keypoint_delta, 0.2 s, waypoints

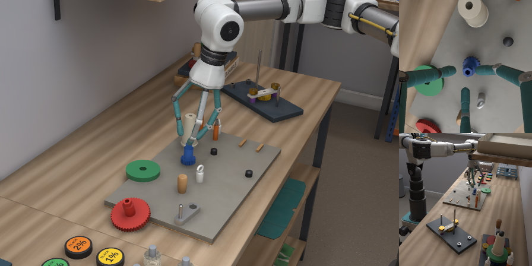R 13 649 1191, -20 98 0, 87 18 -46, 35, tips 0 -24 199, 21 13 200, -21 12 199. Base. Camera 746, 3 47 88, 100 -6 0

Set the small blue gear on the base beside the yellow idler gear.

R514499510503501497495499501t500500500i500500500m500500500 B504506502
